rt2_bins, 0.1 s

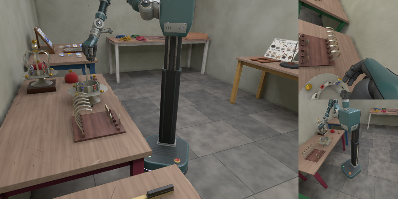R 234 -483 1027, 4 -3 -100, 99 -13 5, 15, tips 15 31 124, 24 62 125, 7 62 125, -10 40 66, -22 40 59. Base. Camera 1393 114 1308, -90 -17 -40, -20 98 3

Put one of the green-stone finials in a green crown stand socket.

0 140 137 121 129 128 118 215 128 128 128 128 128 128 128 128 128 128 128 128 128 128 128 128 128 128
